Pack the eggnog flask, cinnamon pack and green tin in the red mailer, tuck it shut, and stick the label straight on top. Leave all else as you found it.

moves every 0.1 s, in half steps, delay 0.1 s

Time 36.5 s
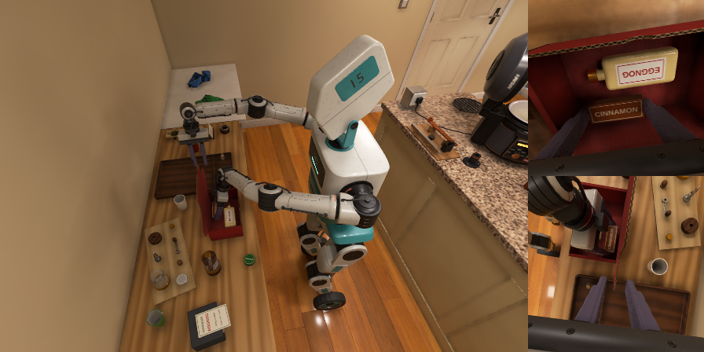C547 R418712469503598480402500483036e487656503 L432765439468595494517500401098e501677390

L498512499500500500508
L500508500e500516500
hold
hold
L500500500
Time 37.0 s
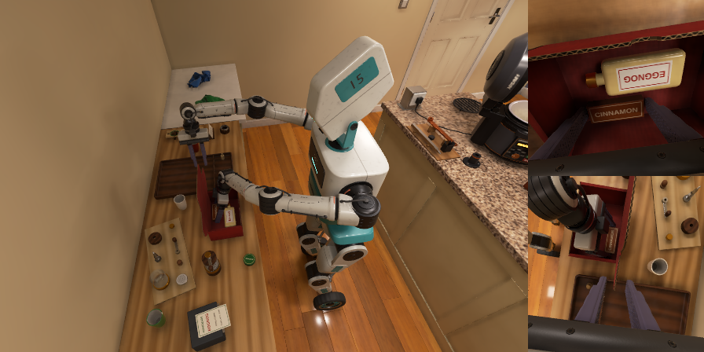C547 R418712468504598480402500483036e487656503 L432768439468595495517500401106e502681390

hold
hold
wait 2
L500490500
L502476501
L504452501
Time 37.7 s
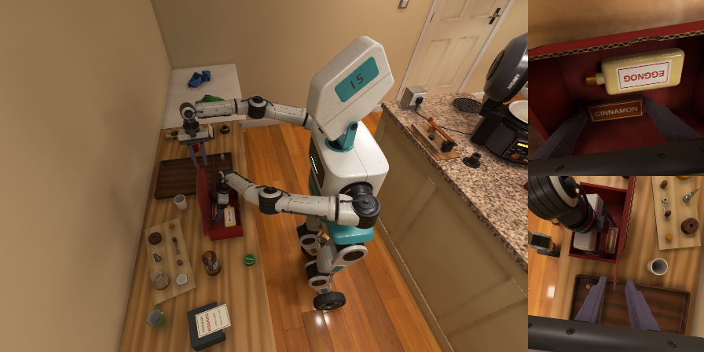C547 R418712468504598480402500483036e487656503 L432766439468594495517500401106e502680390

L509428498
L521412494501496498500
L534410483501490498496e494428457
L547424460501482496500e497428441
L560446438504472495490e499442425
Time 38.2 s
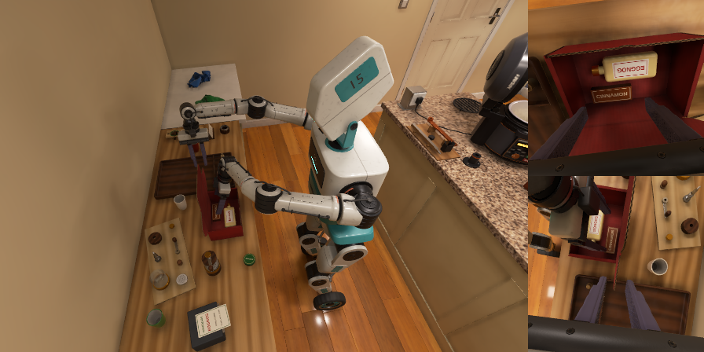C547 R418712468504598480402500482036e487656503 L437745436468595493522501402106e499666381

L567470422504462493500e503460418
L570488410504454493493e510466417
L571498406504450493500
L574502405502448492497
L574502405500448492500
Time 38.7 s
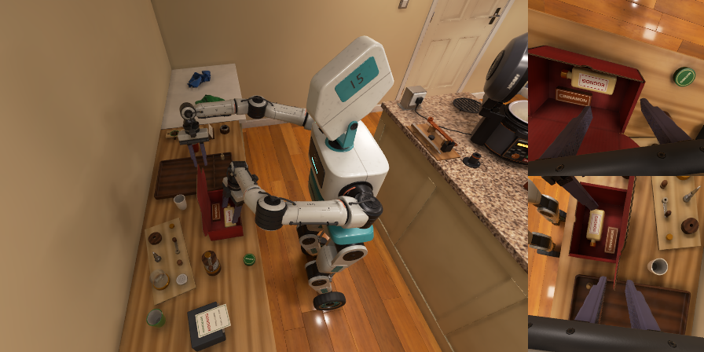C547 R418712468504598480402500483036e487656503 L458739411478596486562503422086e502653354

L572504404500448494500e525482428
L570512406499450496500
L565522409497454497500
L553538418497460497500
L539552432499468498500
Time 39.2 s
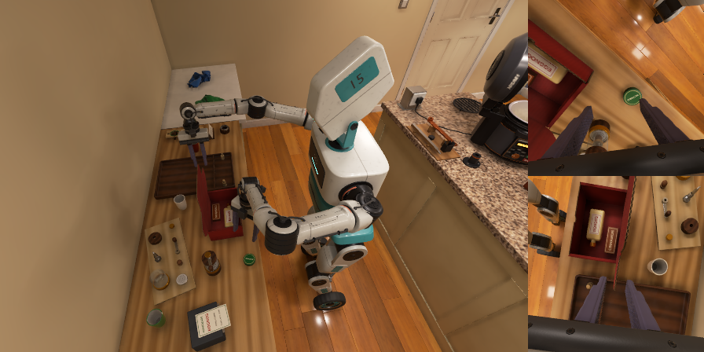C547 R418712468504598480402500483036e487656503 L476744386488597478590501455086e509652335

L520556454499478498500
L506552473498488499500
L500538485e495516503
L500522492e496506505
L499508498500500500500
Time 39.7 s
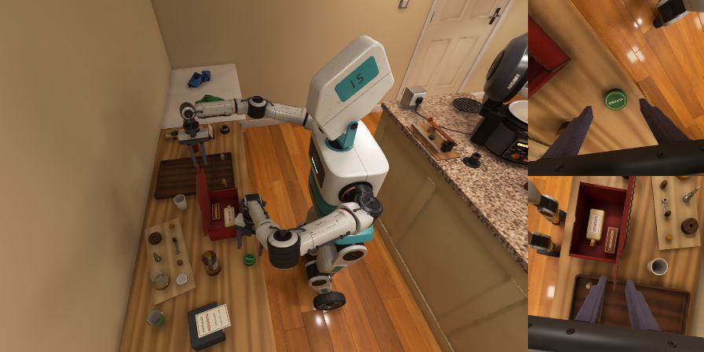C547 R418712468503598480402500482036e487656503 L478755379491597476594500466086e510658332

hold
hold
L500500500
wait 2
L499510498
L497520495
L496534493
